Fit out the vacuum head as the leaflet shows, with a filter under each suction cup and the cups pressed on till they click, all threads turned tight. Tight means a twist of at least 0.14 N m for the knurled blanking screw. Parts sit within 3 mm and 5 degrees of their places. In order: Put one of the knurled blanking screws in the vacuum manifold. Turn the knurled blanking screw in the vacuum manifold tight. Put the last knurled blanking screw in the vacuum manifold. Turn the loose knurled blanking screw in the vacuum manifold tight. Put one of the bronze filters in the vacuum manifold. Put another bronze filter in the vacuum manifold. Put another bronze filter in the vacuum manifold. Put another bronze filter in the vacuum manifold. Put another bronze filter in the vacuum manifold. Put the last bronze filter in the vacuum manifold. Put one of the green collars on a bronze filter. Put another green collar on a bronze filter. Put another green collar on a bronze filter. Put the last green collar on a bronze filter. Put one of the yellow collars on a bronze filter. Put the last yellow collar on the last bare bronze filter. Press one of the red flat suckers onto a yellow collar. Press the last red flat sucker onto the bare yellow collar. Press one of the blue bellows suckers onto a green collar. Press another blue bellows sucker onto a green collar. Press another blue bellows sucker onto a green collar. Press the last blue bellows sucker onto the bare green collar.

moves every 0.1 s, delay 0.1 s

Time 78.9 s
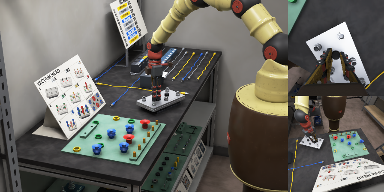C523 R516735789501600500487500599023e565593730

R499497500500558501500
R499497500501559501500
R499497500501559500500
R499497500501558500500
R499497500501558501500
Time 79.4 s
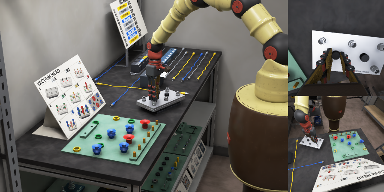C523 R517735789501600499576499564023e565593730

R499497500501559501500
R499497500501559501500
R499497500501558501500
R499497500501558500500
R499497501501559500500
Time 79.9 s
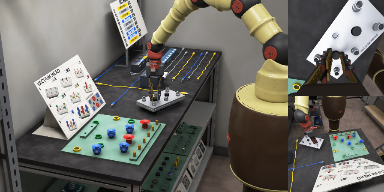C523 R516735789501600499595499470023e565593730

R499497501501559501500
R499497501501558501500
R499497501501558501500
R499497501501559501500
R499497501501559501500
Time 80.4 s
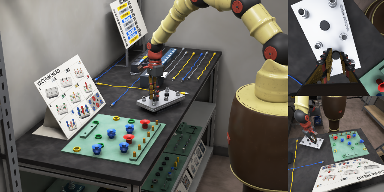C523 R516735789501600499525499403023e565593730

R499497501501558501500
R499497500501556500510
R499497500501546500509
R499497500501532500500
R500497500501517501500
